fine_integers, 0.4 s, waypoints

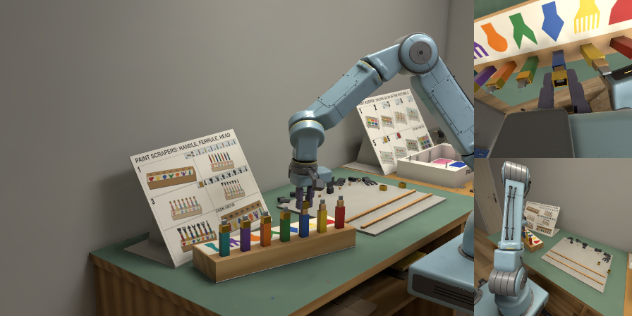R 420 347 996, 6 -1 -100, -29 -96 0, 20. Base. Camera -519 1579 1526, 66 -70 -26, -73 -69 0
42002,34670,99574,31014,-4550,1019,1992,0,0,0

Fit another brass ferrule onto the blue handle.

41998,34643,97890,31007,-4552,1024,7,7,18,0
